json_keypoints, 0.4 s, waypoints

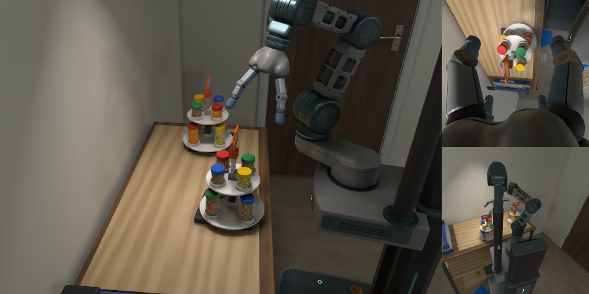R 358 105 351, 19 25 -95, -76 65 1, 160, tips 0 -94 157, 94 0 157, 0 94 158, -94 0 157. Base. Camera 200 1084 806, 22 -83 -51, -96 -26 2
{"arm": {"points": [335.0, 75.2, 464.5, 426.9, 46.7, 349.3, 289.3, 163.4, 351.9], "thumb": [0.0, -93.7, 157.1], "index": [93.8, 0.0, 157.2], "middle": [0.0, 93.8, 157.6], "ring": [-93.8, 0.0, 157.5]}, "base": [0.0, 0.0, 0.000]}

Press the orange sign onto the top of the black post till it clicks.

{"arm": {"points": [333.3, 72.9, 463.8, 424.5, 44.0, 348.1, 286.8, 160.6, 351.2], "thumb": [0.0, -93.1, 157.1], "index": [93.4, 0.0, 157.6], "middle": [0.0, 93.7, 157.6], "ring": [-93.8, 0.0, 157.7]}, "base": [0.1, 0.0, 0.001]}
